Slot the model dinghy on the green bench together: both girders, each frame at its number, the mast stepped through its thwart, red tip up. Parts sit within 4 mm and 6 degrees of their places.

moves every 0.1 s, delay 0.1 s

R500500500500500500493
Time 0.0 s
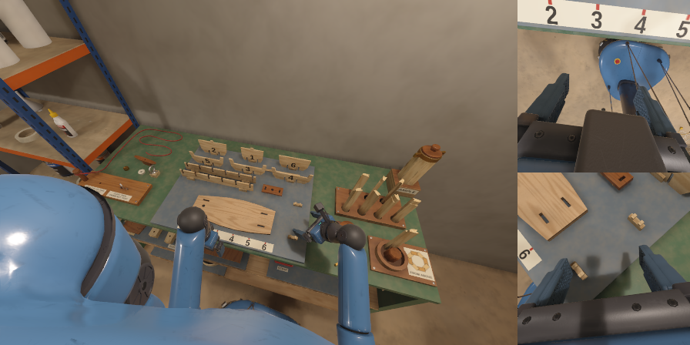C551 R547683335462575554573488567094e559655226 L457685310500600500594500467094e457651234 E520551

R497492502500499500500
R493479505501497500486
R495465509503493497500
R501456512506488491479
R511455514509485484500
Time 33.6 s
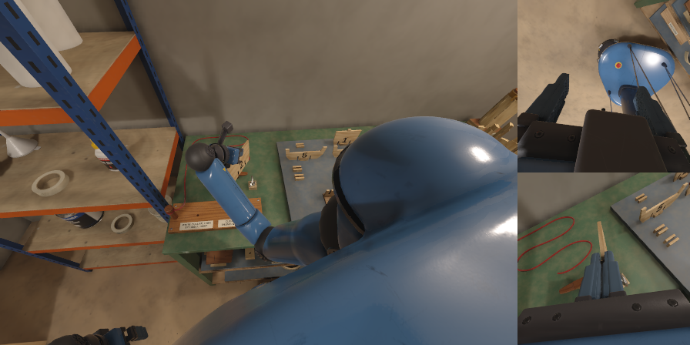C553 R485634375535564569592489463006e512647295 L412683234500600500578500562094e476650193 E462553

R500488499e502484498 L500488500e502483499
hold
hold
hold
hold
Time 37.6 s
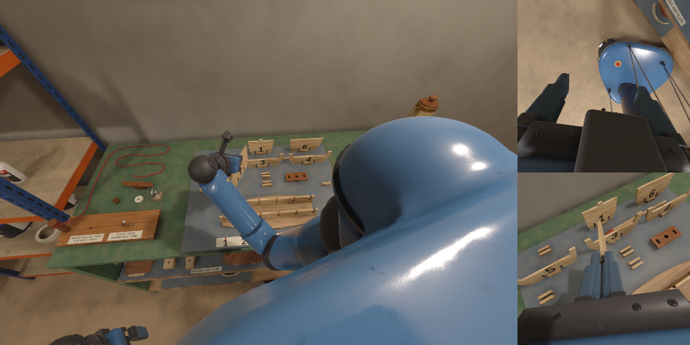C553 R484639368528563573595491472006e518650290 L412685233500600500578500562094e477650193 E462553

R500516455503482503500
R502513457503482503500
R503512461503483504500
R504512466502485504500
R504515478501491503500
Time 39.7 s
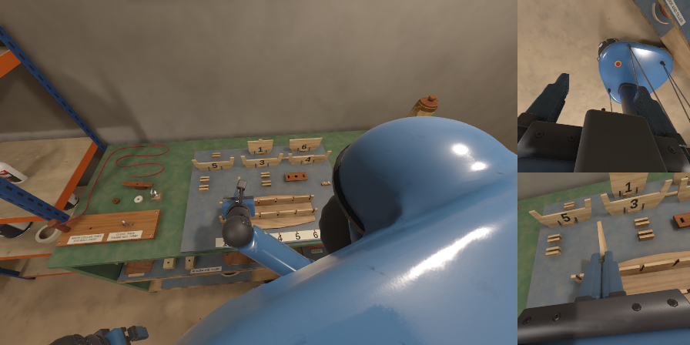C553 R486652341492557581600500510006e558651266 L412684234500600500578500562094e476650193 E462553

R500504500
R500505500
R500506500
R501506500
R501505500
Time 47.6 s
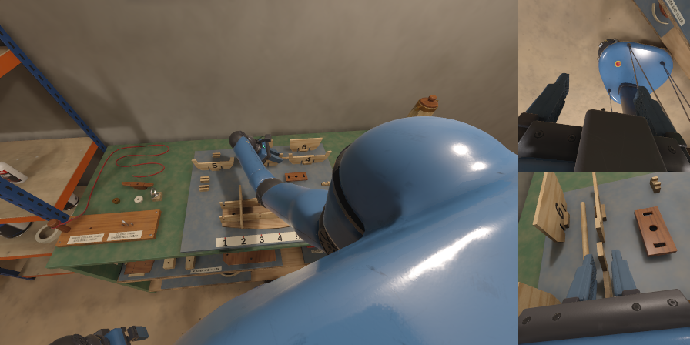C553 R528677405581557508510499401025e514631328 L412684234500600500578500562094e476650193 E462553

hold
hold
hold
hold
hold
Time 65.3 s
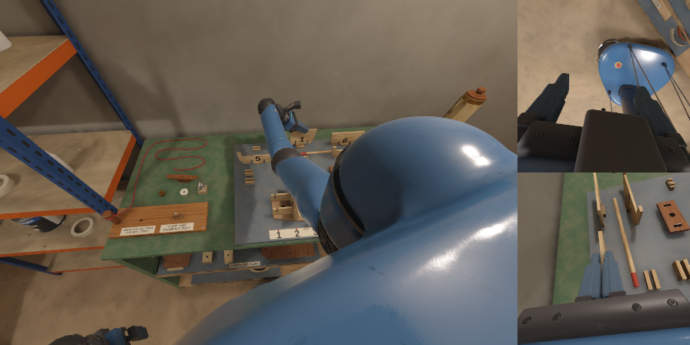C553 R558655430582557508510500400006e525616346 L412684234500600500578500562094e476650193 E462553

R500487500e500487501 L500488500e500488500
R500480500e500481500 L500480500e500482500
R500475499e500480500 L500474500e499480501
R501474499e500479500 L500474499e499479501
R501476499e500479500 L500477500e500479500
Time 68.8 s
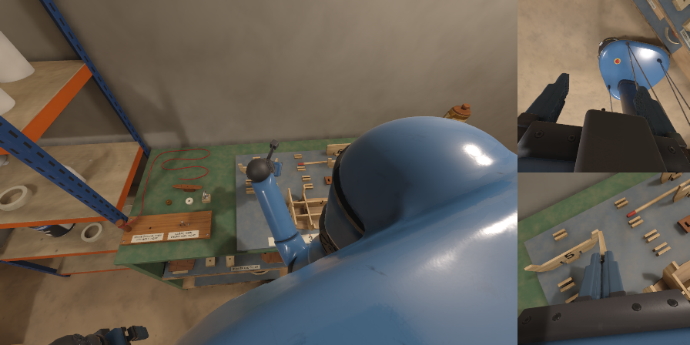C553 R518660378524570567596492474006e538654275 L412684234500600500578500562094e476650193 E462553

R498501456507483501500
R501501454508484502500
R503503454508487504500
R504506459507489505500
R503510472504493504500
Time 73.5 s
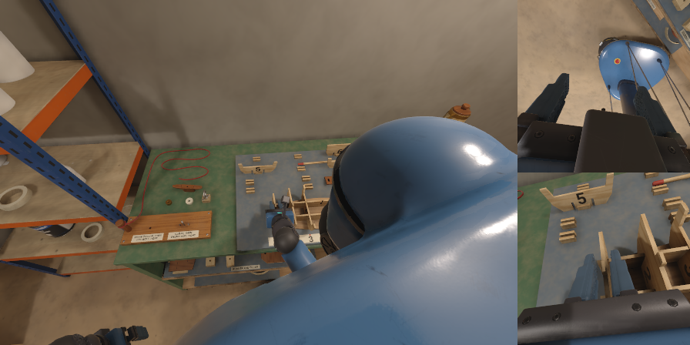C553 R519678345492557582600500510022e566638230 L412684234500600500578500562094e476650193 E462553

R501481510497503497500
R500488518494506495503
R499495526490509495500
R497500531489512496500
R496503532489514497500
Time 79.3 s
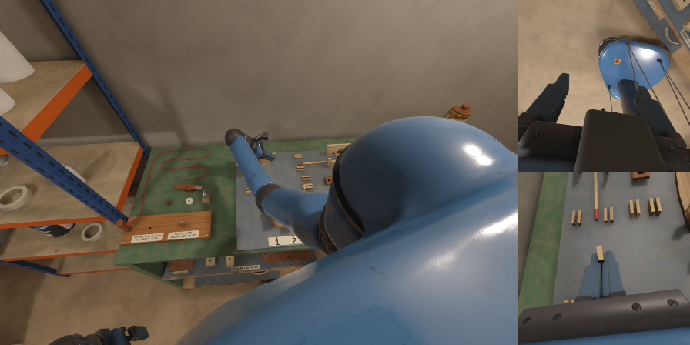C553 R518676405570569517524499403006e513635324 L411684234500600500578500562094e476650193 E462553

R487476490499482504500
R490477488499483502500
R493480489500487501500
R496489493500493501500
R499497498
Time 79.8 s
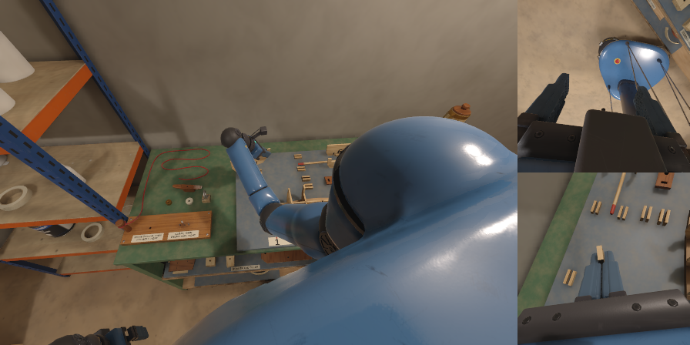C553 R512663399557573537554500416006e517643311 L411684234500600500578500562094e476650193 E462553

hold
R500500501500500500500
hold
B499498500
B496493500
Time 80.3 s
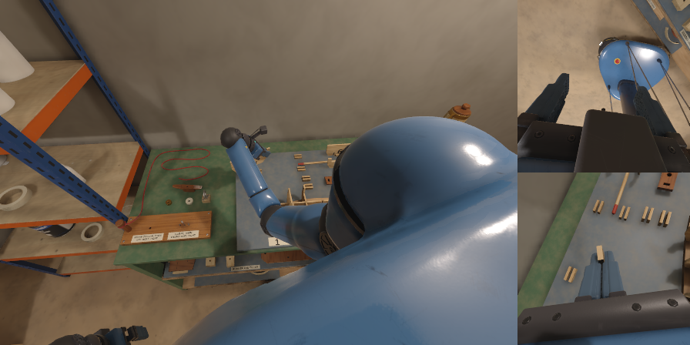C553 R512663399557573537555500416006e517643311 L412684233500600500578500562094e476650193 E462553

B492487500
B488482500
B485477500
B483473500
B480469499
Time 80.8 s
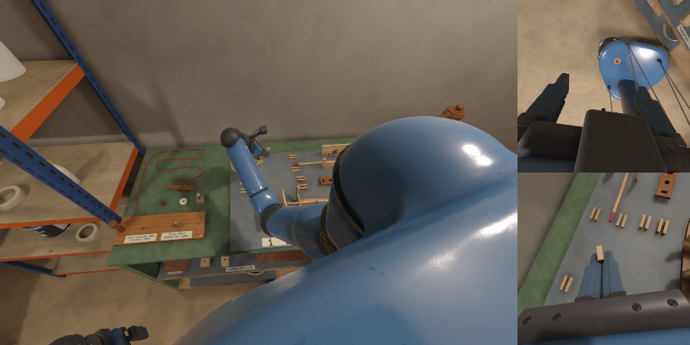C553 R512662399557573537555500416006e518643311 L412685234500600500578500562094e477650193 E462553

B478465499
B477463500
B475461500
B474459499
B473457499
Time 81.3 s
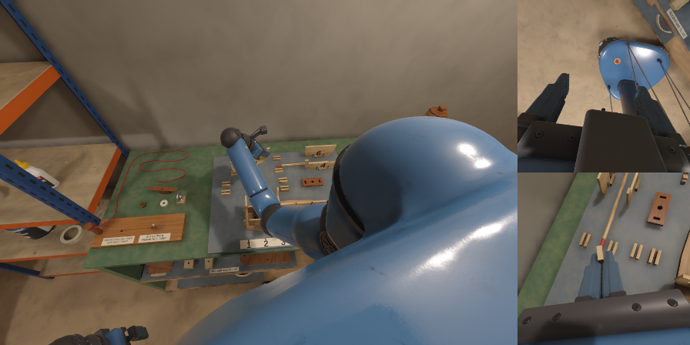C553 R512663399557573537555500416006e517643311 L412685234500600500578500562094e476650193 E462553

B473457500
B473457500
B474458499
B474460499
B476462500
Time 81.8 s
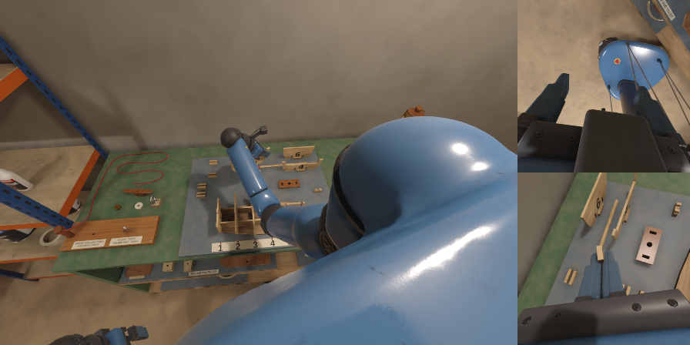C553 R512663399557573537555500416006e516643311 L411684234500600500578500562094e476650193 E462553

B478464500
B480467499
B482472499
B484476500
B487480500
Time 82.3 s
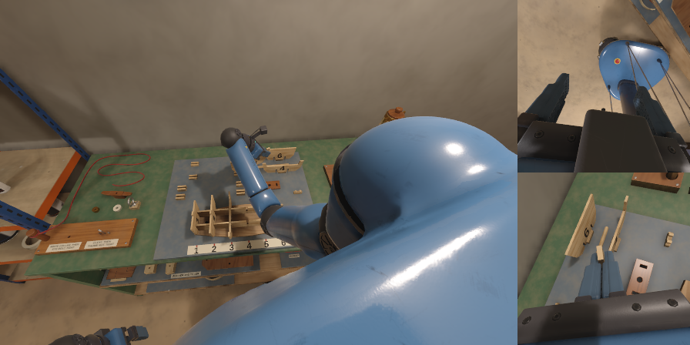C553 R512663399557573537555500416006e516643311 L411684233500600500578500562094e475650193 E462553

B491485500
B494490500
hold
hold
hold
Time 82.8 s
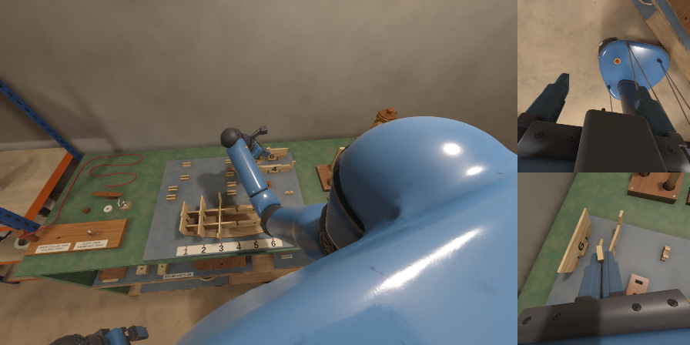C553 R512663399557573537555500416006e516643311 L411684234500600500578500562094e475650193 E462553

hold
hold
hold
R498507495500493500500
R492514489500486500500
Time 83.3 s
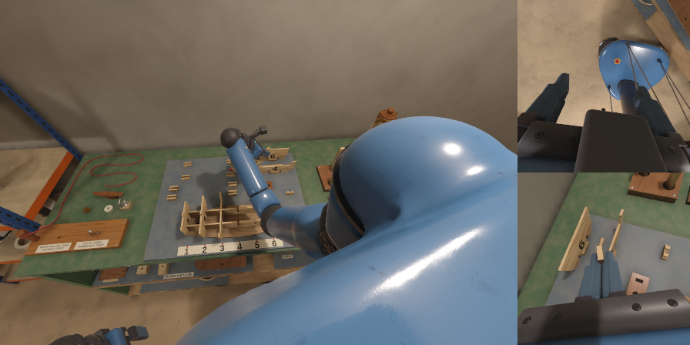C553 R512662399557573537555500416006e517643311 L412684234500600500578500562094e476650193 E462553

R489516485500483500500
R488514483500482501500
R489512481500481501500
R490510481500481500500
R491509481501482500500
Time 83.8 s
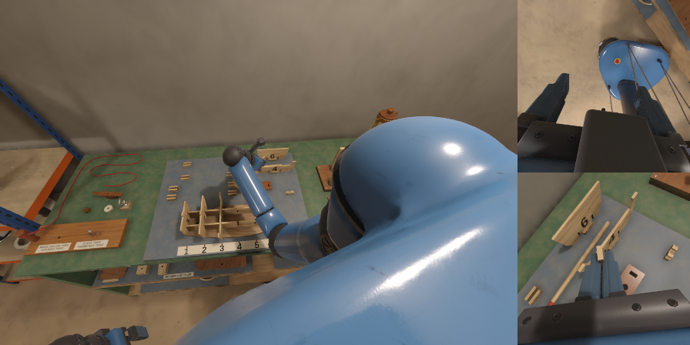C553 R507670391542574553578500437006e524650296 L412685234500600500578500562094e476650193 E462553

R491507480502482500500
R490504478502482499500
R490502477502482499500
R491500476503482500500
R492499475503482500500
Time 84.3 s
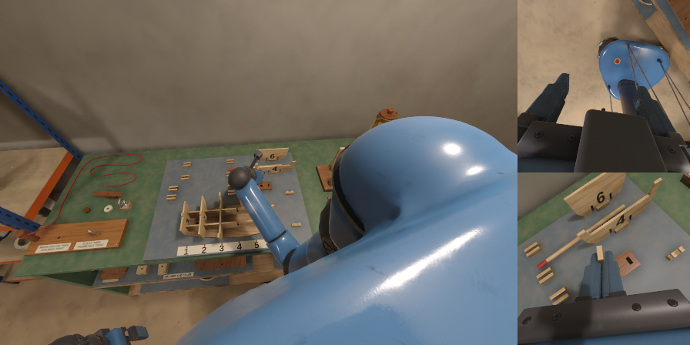C553 R501673379522571566595500468006e534654279 L412684234500600500578500562094e476650193 E462553

R492498474503482499500
R492496474504483499500
R493498475504483500500
R494501477504485500500
R497508484503491500500
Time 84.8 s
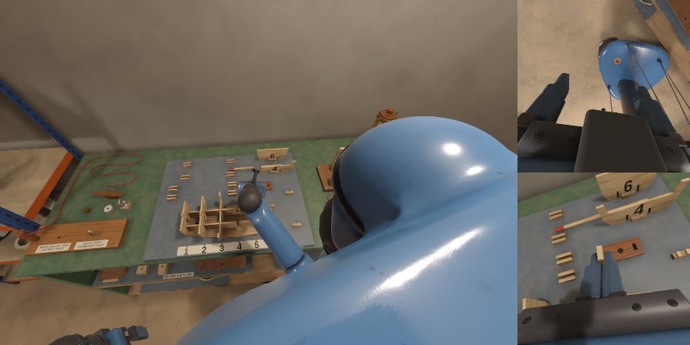C553 R497672365499566575600500501006e548653263 L411684234500600500578500562094e476650193 E462553

R499513493501496500500
R500510499
R500504500
R500501500500500500500
hold
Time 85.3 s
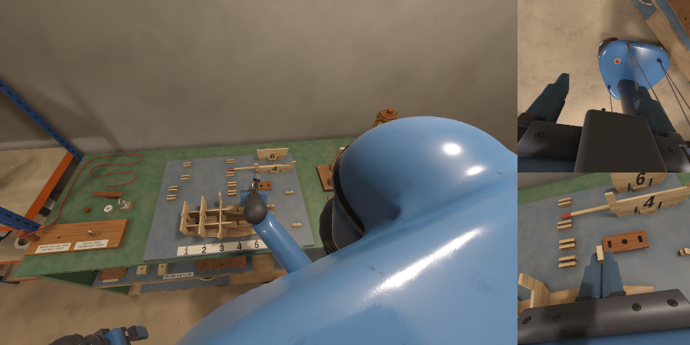C553 R496676361492564576600500510006e553651257 L412684234500600500578500562094e476650193 E462553

hold
hold
R500500500
R499501500
R499503500
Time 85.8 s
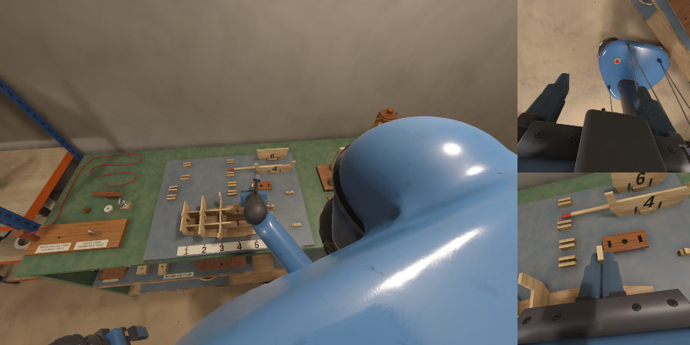C553 R496676361492564576600500510006e553651257 L412684234500600500578500562094e476650193 E462553

R500505500
R501506499
R501506499
R500505500
R499505500
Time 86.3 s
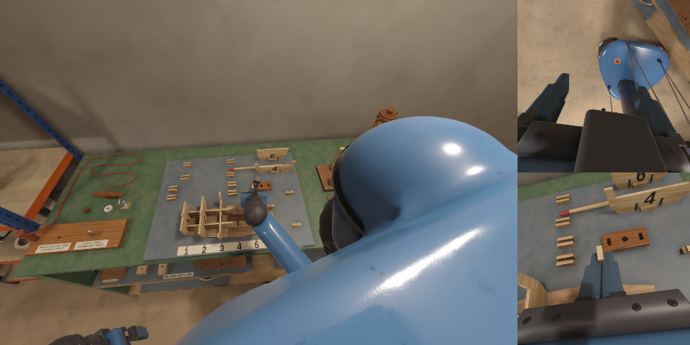C553 R496679361492564576600500510006e554651257 L412684234500600500578500562094e476650193 E462553

R500505500
R500505500
R500505500
R500505500
R500506500
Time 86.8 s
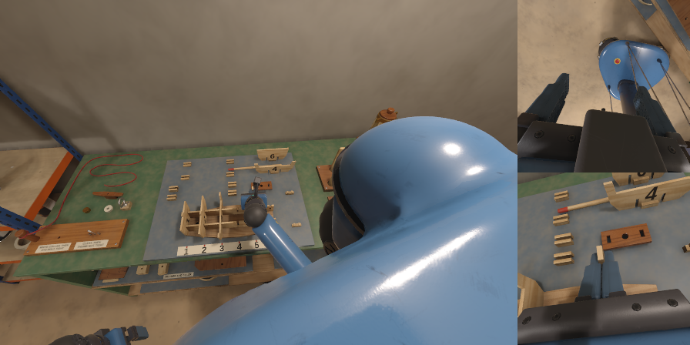C553 R496682361492564576600500510006e554651257 L412684234500600500578500562094e476650193 E462553

R500506500
R500505500
R500505500
R500506500
R500506499
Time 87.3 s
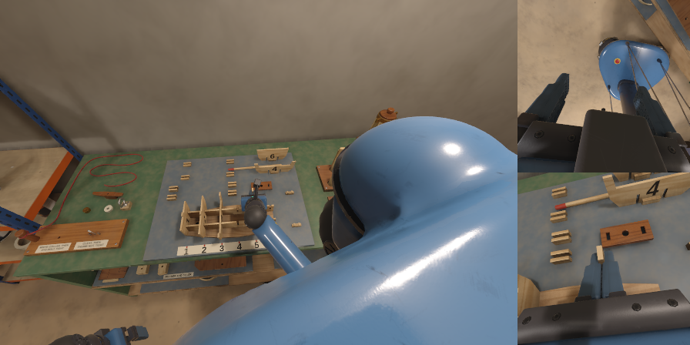C553 R496685361492564576600500510006e554651257 L412684234500600500578500562094e476650193 E462553

R500505499
R500505500
R500505500
R500505500
R500505500
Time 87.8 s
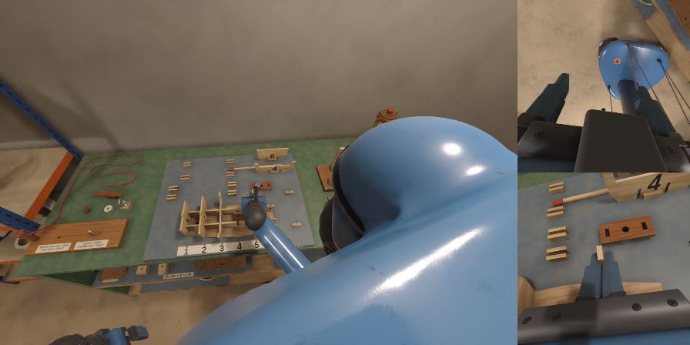C553 R496689361492564576600500510006e554651257 L412684234500600500578500562094e476650193 E462553

R500504500
hold
R500501500500500499500
hold
R500501500500500500500
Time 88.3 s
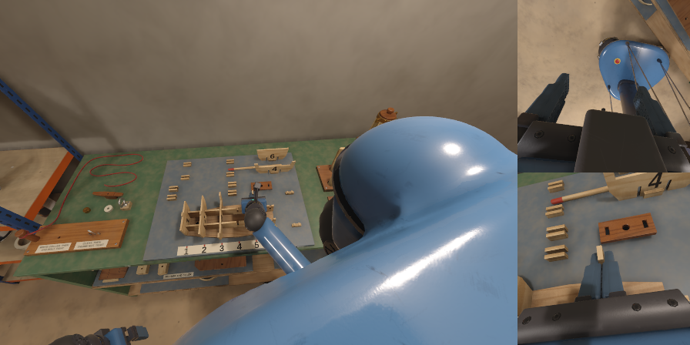C553 R496690361493564577600500510006e554651257 L411684234500600500578500562094e476650193 E462553

hold
R501501500500500500516
hold
hold
R500501500
hold
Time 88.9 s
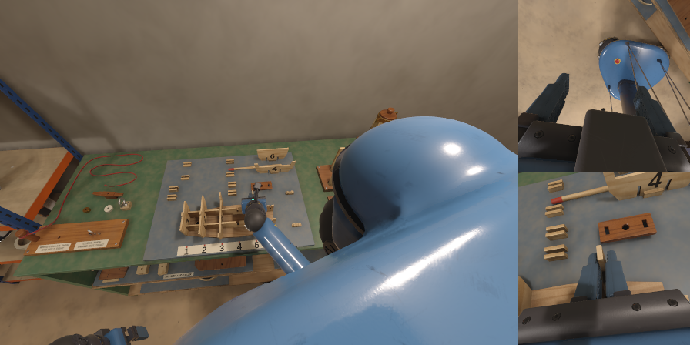C553 R496690361493564577600500510019e554651257 L412684234500600500578500562094e476650193 E462553

hold
R500499500
R500489500
R500476500
R500468500
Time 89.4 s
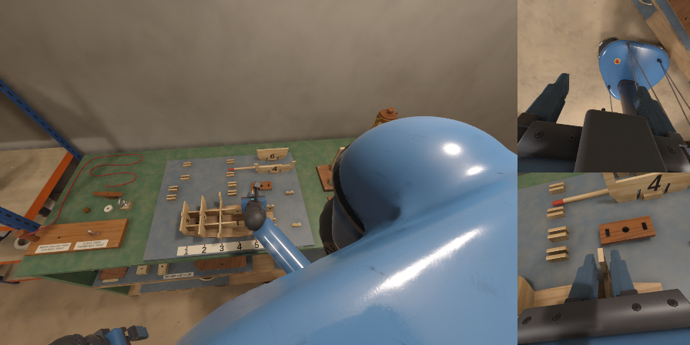C553 R496687361493564577600500510022e554651257 L412684234500600500578500562094e476650193 E462553

R500466502500501500503
R503475509499505500500
R506488516497510500500
R509500522496515500500
R511507525496517500500
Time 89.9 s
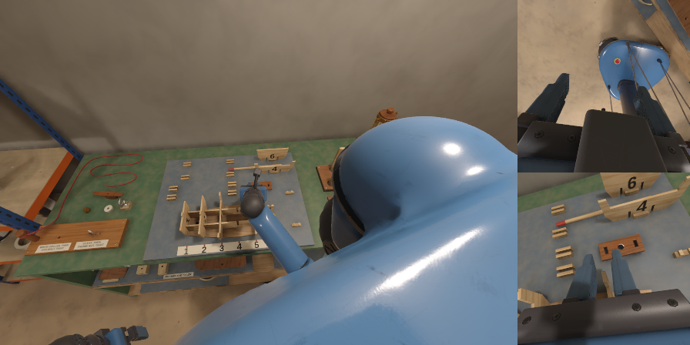C553 R498674366500566575600500500025e549652261 L411684234500600500578500562094e476650193 E462553

R512509525496518500500
R513510523496518500500
R514510522497518500500
R515509521497518499500
R515507520498518499500
